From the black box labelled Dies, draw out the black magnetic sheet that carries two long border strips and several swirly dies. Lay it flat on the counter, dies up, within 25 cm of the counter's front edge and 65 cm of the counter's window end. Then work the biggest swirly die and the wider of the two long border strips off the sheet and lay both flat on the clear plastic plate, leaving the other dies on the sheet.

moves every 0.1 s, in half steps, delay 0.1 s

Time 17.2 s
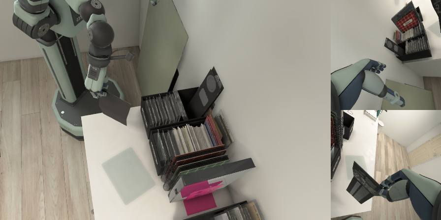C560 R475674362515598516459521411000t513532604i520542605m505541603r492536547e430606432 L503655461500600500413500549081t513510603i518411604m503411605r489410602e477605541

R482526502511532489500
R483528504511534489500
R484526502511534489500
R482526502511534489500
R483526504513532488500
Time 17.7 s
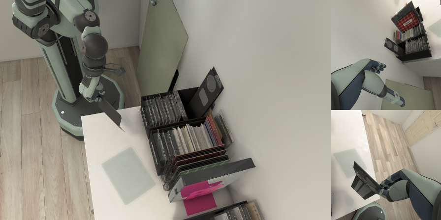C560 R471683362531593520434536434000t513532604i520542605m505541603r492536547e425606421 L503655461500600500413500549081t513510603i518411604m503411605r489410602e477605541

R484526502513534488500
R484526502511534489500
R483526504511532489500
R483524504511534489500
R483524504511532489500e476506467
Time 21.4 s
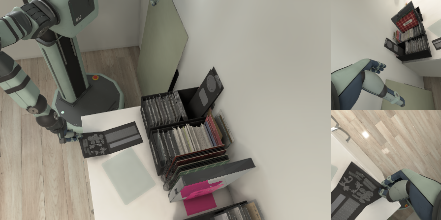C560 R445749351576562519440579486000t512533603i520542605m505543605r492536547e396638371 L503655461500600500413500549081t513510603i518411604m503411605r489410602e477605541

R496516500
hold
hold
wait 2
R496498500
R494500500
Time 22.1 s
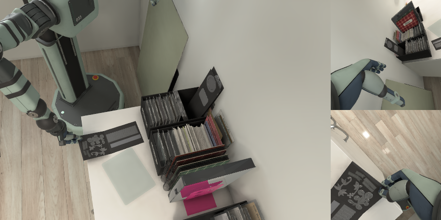C560 R444753351577562518440579486000t512533603i520542605m505543604r492536547e396642369 L503655461500600500413500549081t513510603i518411604m503411605r489410602e477605541

R490500498
R489498500
hold
R497498501
hold
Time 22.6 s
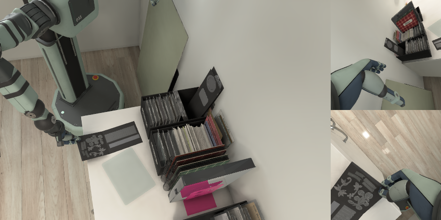C560 R443753350577562518440579486000t512533603i520542605m505543604r492536547e395642370 L503655461500600500413500549081t513510603i518411604m503411605r489410602e477605541

hold
Rt501506499i499496499
Rt500502499i500499499m500498499
Rt500499500i500500499m500501500
Ri500501500
Rm500501500
Rt500499500i500501500m500501500
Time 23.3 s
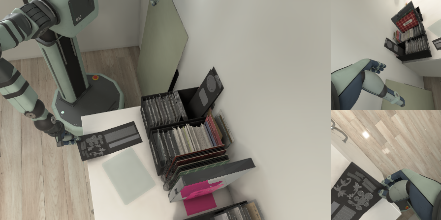C560 R443754350577562518440579486000t512531604i520543605m505544605r492536547e395642369 L503655461500600500413500549081t513510603i518411604m503411605r489410602e477605541

Rt500497500i500503500m500503500
Rt500493500i500509500m500508500r500499502
Rt500492500i500510499r500499504
Rt500495501i500507500r500499504
Rt500499501i500503500r500499505
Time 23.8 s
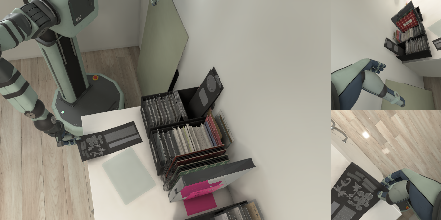C560 R443754350576562518440579486013t512526604i520551605m505551605r492536549e395642369 L503655461500600500413500549081t513510603i518411604m503411605r489410602e477605541

Rt501502500r500499504
Rt501502500r500499504
hold
hold
hold
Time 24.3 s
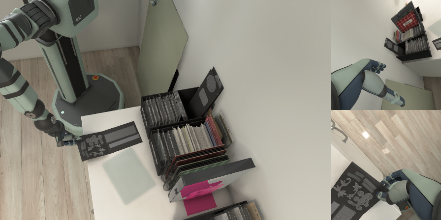C560 R443754350576562518440579486015t513525604i520554605m505553605r492534555e396642370 L503655461500600500413500549081t513510603i518411604m503411605r489410602e477605541

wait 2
R500496504
hold
R499498502
hold
R497498501
R483496500
R467490496499500502500
R464476494497496507500
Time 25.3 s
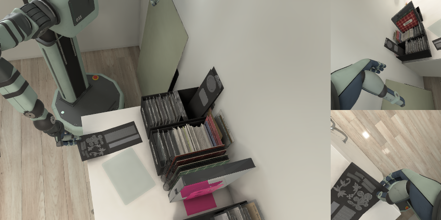C560 R440753350576562518440579486015t513525604i520554605m505553605r492534555e394641370 L503655461500600500413500549081t513510603i518411604m503411605r489410602e477605541

R470460495496490516500
R486450499493486523500
R501448503492484527500
R506456502493486523500
R503468503496490516500
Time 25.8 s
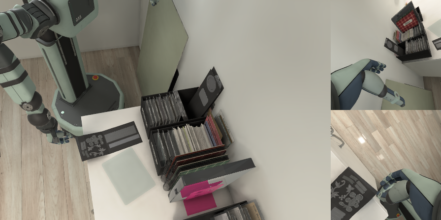C560 R436742349562575522429566475015t513525604i520554605m505553605r492534555e403628378 L503655461500600500413500549081t513510603i518411604m503411605r489410602e477605541

R499482502
R497494501499498502500
hold
hold
hold
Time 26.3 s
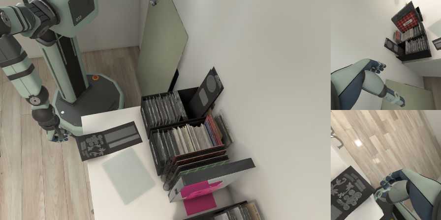C560 R435740348557579523427562471015t513525604i520554605m505553605r492534555e405627379 L503655461500600500413500549081t513510603i518411604m503411605r489410602e477604541

Rt500496501i500505502m500498498
Rt499486502i498517502m499488488
Rt499473501i495527501m499485474
Rt500469498i496529497m500487465
Rt501476497i495520496m501494473
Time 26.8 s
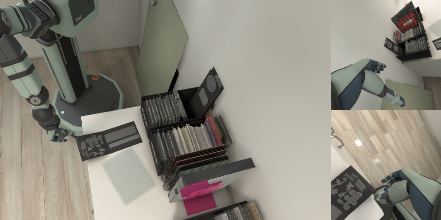C560 R435740349557579523427562471037t512508607i518575608m504539586r492534555e405627379 L503655461500600500413500549081t513510603i518411604m503411605r489410602e477604541

Ri496509497
Ri497505498m500499495
Rm500500496
Rt500501500i500498500m500501496
R503498503497494503500t500505501i500494501
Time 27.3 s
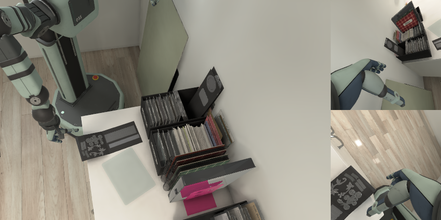C560 R435740349557579523427562471059t513490603i513587604m505536564r492534555e405627379 L503655461500600500413500549081t513510603i518411604m503411605r489410602e477604541

R507498503494488504500t500508501i500491497
R510498502490480504500t500509497i500492491
R512498503487474506500t500511491i500493489
R514498503486472507500t500511488i500494488
R516500504486470509500t500510489i500497494
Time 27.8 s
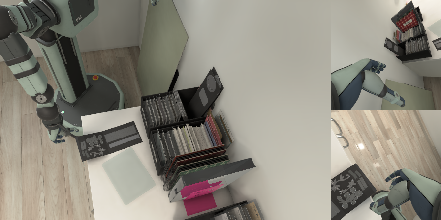C560 R438740349549583525430555455039t513503600i513573597m505537562r492534555e412625381 L503655461500600500413500549081t513510603i518411604m503411605r489410602e477604541

R516500504486468509500t500504494i500496496
R516500504484468507500t500504497i500497498
R516498502484470507500t499501500i500497499
R516498504486470509500t500510499i501489497m500500498r500500498
R516498504486470509500t500501499i500499500m500500501r500499500
